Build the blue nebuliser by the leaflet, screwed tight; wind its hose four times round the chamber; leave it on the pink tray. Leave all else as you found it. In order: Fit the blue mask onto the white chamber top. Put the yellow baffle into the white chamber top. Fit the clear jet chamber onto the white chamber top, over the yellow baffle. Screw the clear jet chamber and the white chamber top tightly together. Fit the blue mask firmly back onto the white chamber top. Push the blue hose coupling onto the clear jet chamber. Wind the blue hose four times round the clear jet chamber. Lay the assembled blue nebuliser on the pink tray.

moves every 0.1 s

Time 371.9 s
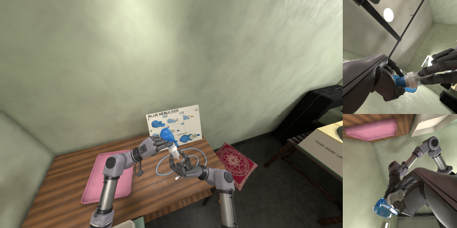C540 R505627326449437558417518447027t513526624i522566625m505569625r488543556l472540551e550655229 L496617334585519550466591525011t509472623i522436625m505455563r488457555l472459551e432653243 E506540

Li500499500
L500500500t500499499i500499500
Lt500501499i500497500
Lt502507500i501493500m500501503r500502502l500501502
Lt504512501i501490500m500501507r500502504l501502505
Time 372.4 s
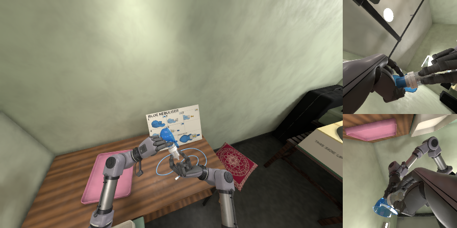C540 R505627326449437558417519447027t512526624i522566625m505569625r488543556l472540551e550655228 L496617334585519550465590525017t510475623i522431625m505456563r488457556l472460551e432653243 E506540

Lt505513501i501489500m500502507r500502509l501503505
Lt503508501i501492500m500500506r500501508l500502506
Li500496500m500500505
Li500499500r500500502l500500503
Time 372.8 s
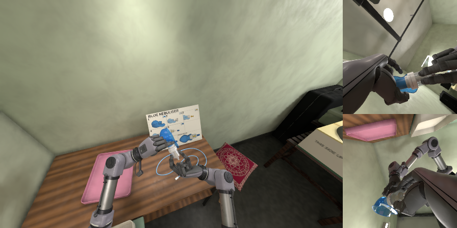C540 R505627326449437558417519447027t512526624i522566625m505569625r488543556l472540551e550655228 L496617334585519550466590525034t514487624i523420625m505457572r489460565l473463558e432653243 E506540

Lr500500501
L499500499
L493499494
L486499489501501500500
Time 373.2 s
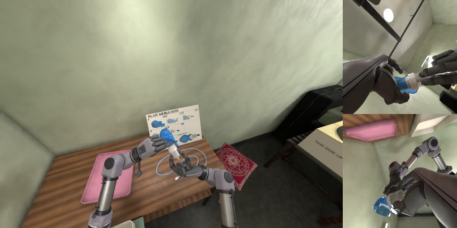C540 R505627326449437558417519447027t512526624i522566625m505569625r488543556l472540551e550655228 L494616332585519549466590525034t514487624i523420625m505457574r489460566l473463559e430653242 E506540

L485502487503504501500
L489504488506507501500
L496509490510512502500
L501513491513516503500
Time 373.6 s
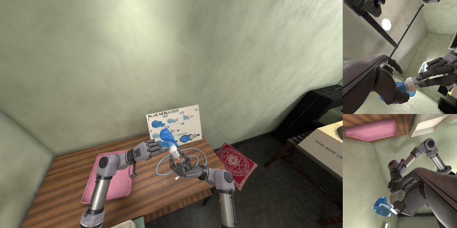C540 R505627326449437558417519447027t512526624i522566625m505569625r488543556l472540551e550655229 L491619327590516541467586538034t514487624i523420625m505457574r489460566l473463559e423652242 E506540

L504515492515519503500
L505514493515520503500
L504509496510514502500
hold
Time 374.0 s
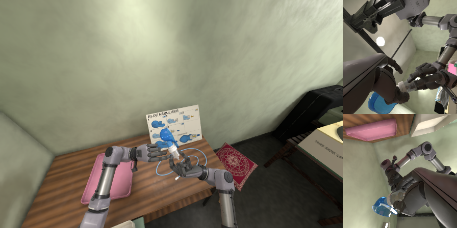C540 R505627326449437558417519447027t512526624i522566625m505569625r488543556l472540551e550655228 L492623324596513523475577558034t514487624i523420625m505457574r489460566l473463559e427647252 E506540

L501501499
R500500499
hold
hold
Rt508542480m500477489 L501500501
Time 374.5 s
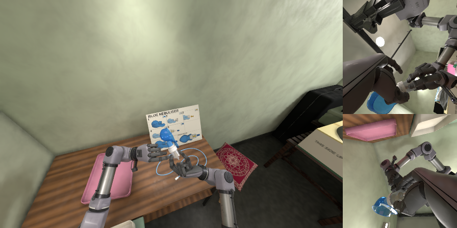C540 R505627326449437558417519447027t512526624i522566625m505569625r488543556l472540551e550655228 L493623324596514523475577558034t514487624i523420625m505457574r489460566l473463559e427647252 E506540

hold
hold
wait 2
Lt501502501i500496501m500500505
Lt500510501i501489502m500495523
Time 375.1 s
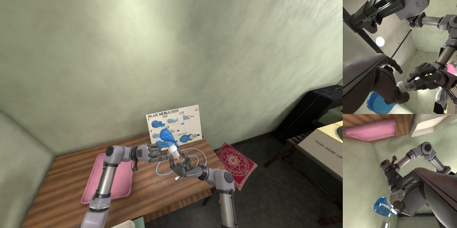C540 R505627326449437558417519447027t513526624i522566625m505569625r488543556l472540551e550655228 L493623324596514523475577558035t515488624i524419626m505457575r489460566l473463559e427647252 E506540

Lt500518500i502480500m500471544
Lt500521498i502481498m500448543
Lt501516498i501487498m500445526
Li501494498m500466506
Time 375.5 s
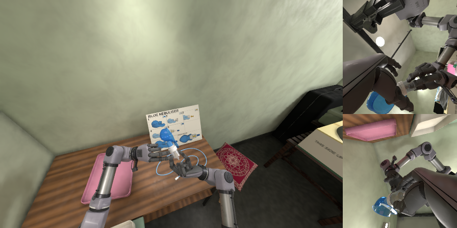C540 R505627326449437558417519447027t513526624i522566625m505569625r488543556l472540551e550655228 L493623324596514523475577558092t515510624i526396625m505410625r489460566l473463559e427647252 E506540

Lm500484500
hold
hold
hold
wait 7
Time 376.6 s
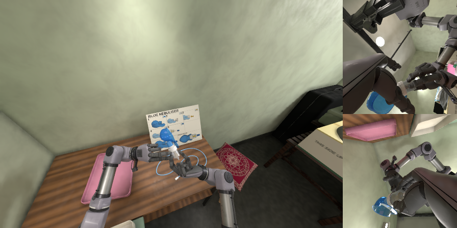C540 R505627326449437558417519447027t513526624i522566625m505569625r488543556l472540551e550655228 L493623324596514523475577558096t515512623i525399626m505394625r489460566l473463559e427647252 E506540

L505501501t500493502i500499500m500502500
L510502502500500499500t500489502i500503500m500505500
L513502502499499498500t499487501i499506500m500508500
L513502502t499488500i499509499m500510500
